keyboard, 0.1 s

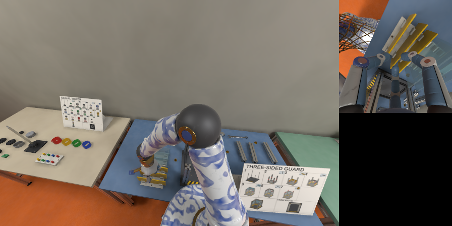R -104 705 251, 1 100 -1, 9 1 100, 28, tips 0 -22 147, 19 11 146, -19 11 146. Base. Camera 854, 0 67 74, 100 0 0

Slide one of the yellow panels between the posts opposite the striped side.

> a2 f12 s1 e1
